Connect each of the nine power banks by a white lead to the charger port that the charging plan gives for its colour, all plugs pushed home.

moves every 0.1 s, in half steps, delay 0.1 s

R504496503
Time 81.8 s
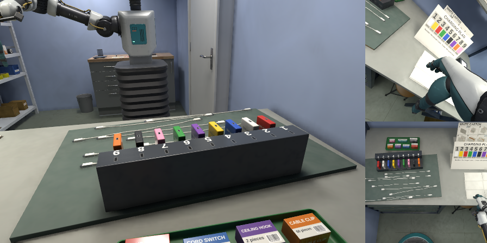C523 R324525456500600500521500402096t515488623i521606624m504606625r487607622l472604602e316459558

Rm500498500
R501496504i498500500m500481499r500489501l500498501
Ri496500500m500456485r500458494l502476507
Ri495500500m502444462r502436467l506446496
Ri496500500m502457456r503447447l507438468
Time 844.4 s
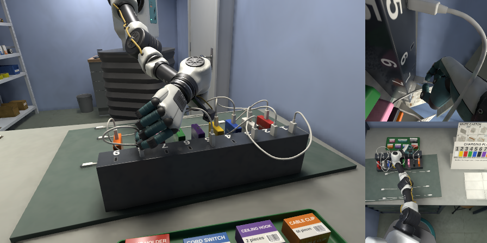C523 R472549343417549473527492404000t517537605i519553605m507545563r490542556l478542551e464511445

hold
hold
R504504503502500500500
R503506507504500501500
R503502507
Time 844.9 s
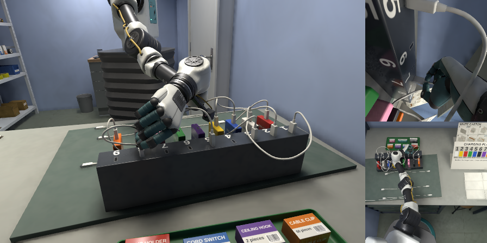C523 R473549343418550473527493404000t517536606i519552606m507545563r490543556l478542551e463512445

R502496509i501495499
R502494509t501503499i500499500m500500502r500499502l500499501
Rt501496500i499508501m500500504r500498506l501499503
Rt500492500i498514501m500499510r500498505l501498507
Rt500491500i498514501r500499507l501498506
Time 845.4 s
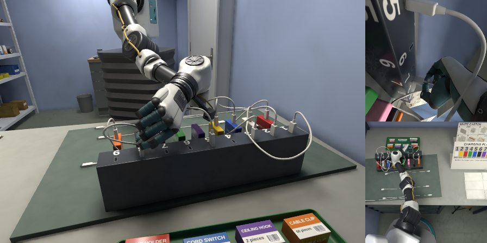C523 R473549343417550474527494404003t517533606i518559607m507544567r490541561l479541554e461513445

Rt501492501
Rt500496500m500500503r500500504l500499502
Rt500499500l500500502
hold
Rt500501500i500499500
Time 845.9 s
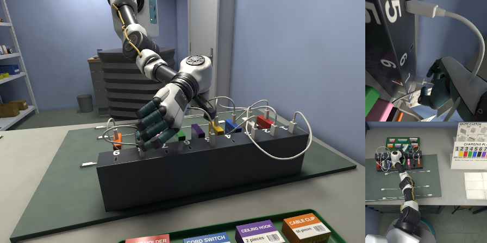C523 R473549344417550474527494404014t517526606i517567607m507544574r490541566l479539560e462513445

hold
Rm499500500
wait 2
R505482507t500501500i500499500
R513468508t500503499i500497499m500500499r500500499l500500499
R520454512498500500500t500501500i500499500m501500500r499500500l500499500
R526442513t500503499i500497499m500500499r500500499l500500499
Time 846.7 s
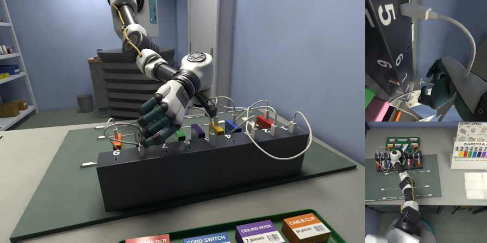C523 R475545344417550474527494404011t517528606i518565607m506543573r490541566l479539559e462512445

R530428516498500502500t501500500i500499500m500500501r500500501l501500500
R527416517t500503499i500497499m500500499r500500499l500500499
R514404521500502498500t500499500i500500501m500500501r500500501l500500501
R495396526501500494500t500503499i501497499m500500499r500500499l500500499
R477404534503496493500t500500501i500499500m500500501r500500501l500500501
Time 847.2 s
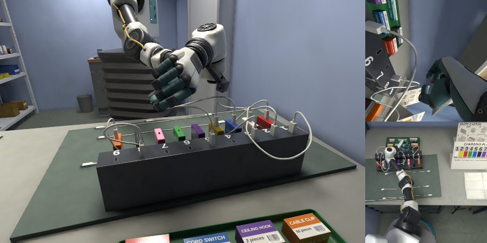C523 R481526348418550474526493404008t518530605i518564607m506543573r490540566l479539559e460510443

R469422545507488493500t500503500i500497499m500500499r500500498l500500499
R474446562512480500500t500499501i499501501m500500501r500500501l500500501
R486464577515470505500
R499484593518464514500r500500501
R509498605518462522500
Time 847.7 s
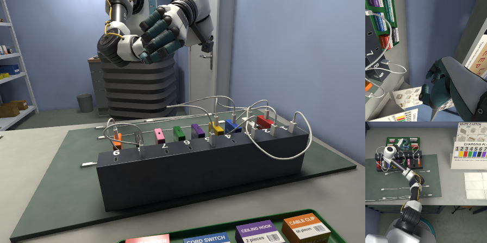C523 R477512361423553464543500410007t518531606i518563608m506543574r490540566l478539560e435509437

R510516612517460528500
R510528612515460529500
R508536601515460529500
R510542587519462528500
R514546566523464527500
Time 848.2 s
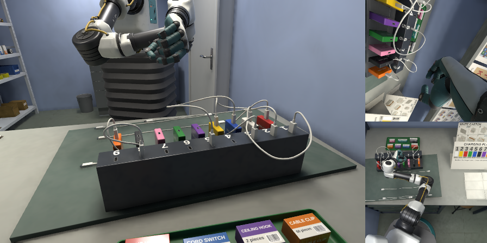C523 R479517387428542444568524431008t518530606i518563608m506543574r490540566l478539560e422511440

R519546548530466524500
R525542531537468519500
R529538522542470516500
R529536520542472514500
R528534524543472512500
